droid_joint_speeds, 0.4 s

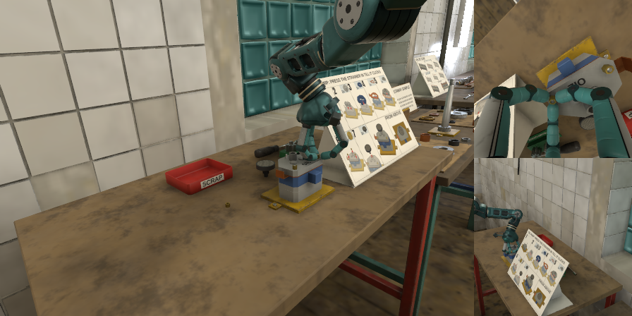R joints 15 43 38 -30 -109 -50, 518 -170 88, 0 0 -100, 85 53 0, 13, tips 0 -16 136, 12 7 136, -13 8 136. Torso joints 841. Base. Camera 70 353 346, 79 -51 -34, -56 -82 -8

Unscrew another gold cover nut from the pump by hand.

[0.04, 0.11, -0.24, 0.18, -0.02, 0.33, 0.96, 0.000, 0.008, -0.002, -0.009, -0.005, -0.006, 0.008, -0.005, -0.006, 0.000, 0.000, 0.000, 0.000]
